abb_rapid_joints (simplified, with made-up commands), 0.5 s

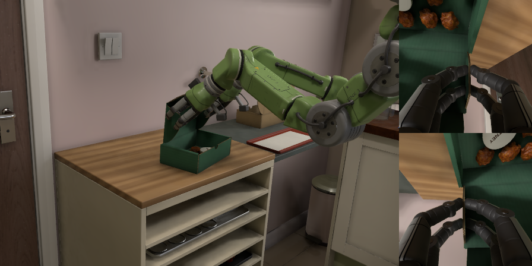R joints -14 -14 50 72 5 -78 -45, 633 -125 1010, 70 -9 -71, 13 99 0, 0, tips 19 -9 145, 18 4 142, -18 5 144, -18 -9 144. L joints -22 2 27 84 7 -84 -43, 643 49 1013, 71 2 -71, -3 100 -1, 0, tips 19 12 145, 18 -1 145, -18 -4 144, -18 9 146. Torso joints 820. Base. Camera 73 1050 1327, 42 -86 -29, -89 -45 5
T_ROB_R: MoveAbsJ [-14.3,-14.5,50.5,72.0,5.4,-77.9,-45.1], v10, fine, tool0;
T_ROB_R: g_MoveTo 0.0;
T_ROB_R: Set_thumb [18.7,-8.6,144.5];
T_ROB_R: Set_index [18.4,4.5,142.4];
T_ROB_R: Set_middle [-18.4,4.5,143.9];
T_ROB_R: Set_ring [-18.4,-8.5,143.5];
T_ROB_L: MoveAbsJ [-21.6,1.5,26.9,84.1,7.0,-83.5,-43.0], v10, fine, tool0;
T_ROB_L: g_MoveTo 0.0;
T_ROB_L: Set_thumb [18.6,11.7,145.0];
T_ROB_L: Set_index [18.4,-1.2,144.6];
T_ROB_L: Set_middle [-18.4,-3.9,143.8];
T_ROB_L: Set_ring [-18.4,9.1,145.5];
Set_torso [820.4];
Set_base [0.0,0.0,0.0];

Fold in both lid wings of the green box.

T_ROB_R: MoveAbsJ [-15.7,-19.0,47.3,76.8,-2.0,-67.1,-45.2], v40, fine, tool0;
T_ROB_R: Set_thumb [18.5,5.9,137.4];
T_ROB_R: Set_index [19.4,-17.6,127.4];
T_ROB_R: Set_middle [-17.4,-14.4,132.9];
T_ROB_R: Set_ring [-17.4,18.3,128.6];
T_ROB_L: MoveAbsJ [-23.5,-3.0,24.5,88.0,-1.1,-72.9,-42.8], v40, fine, tool0;
T_ROB_L: Set_thumb [18.5,-7.0,135.5];
T_ROB_L: Set_index [18.4,24.4,128.2];
T_ROB_L: Set_middle [-18.4,15.9,131.8];
T_ROB_L: Set_ring [-18.4,-21.0,127.7];
